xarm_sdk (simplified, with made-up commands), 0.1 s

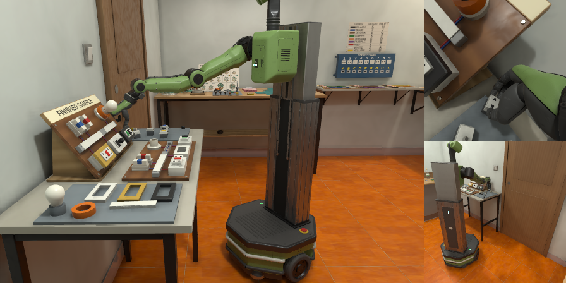R 770 -210 852, 1 1 -100, 99 -12 1, 26, tips 16 28 123, 23 69 125, 6 69 124, -10 40 62. Base. Camera 1082 1213 1200, -47 -83 -28, -87 50 -1
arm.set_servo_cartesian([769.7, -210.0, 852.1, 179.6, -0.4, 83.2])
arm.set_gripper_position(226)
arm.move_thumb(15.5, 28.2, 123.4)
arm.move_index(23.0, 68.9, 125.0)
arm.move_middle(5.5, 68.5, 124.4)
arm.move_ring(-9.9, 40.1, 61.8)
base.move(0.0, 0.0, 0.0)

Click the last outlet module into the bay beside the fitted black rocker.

arm.set_servo_cartesian([767.8, -212.3, 885.0, 178.5, -0.5, 82.2])
arm.set_gripper_position(95)
arm.move_thumb(20.5, 67.0, 105.4)
arm.move_index(20.9, 46.8, 118.0)
arm.move_middle(5.6, 47.5, 116.4)
arm.move_ring(-9.9, 40.1, 59.5)
base.move(-0.1, 0.0, 0.0)
